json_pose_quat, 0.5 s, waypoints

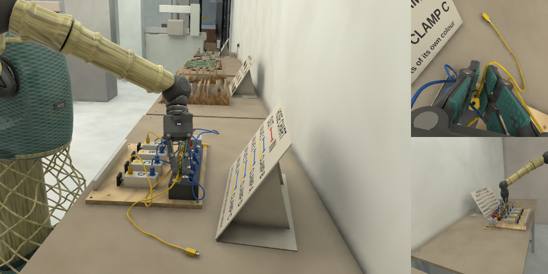R 841 -245 117, 28 -49 -82, -87 -49 0, 12. Base. Camera 1201 -1002 501, -33 88 -33, 93 36 3
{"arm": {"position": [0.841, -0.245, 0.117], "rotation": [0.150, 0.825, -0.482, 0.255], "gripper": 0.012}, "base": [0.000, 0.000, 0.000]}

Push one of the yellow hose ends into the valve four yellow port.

{"arm": {"position": [0.828, -0.232, 0.126], "rotation": [0.148, 0.825, -0.483, 0.252], "gripper": 0.007}}
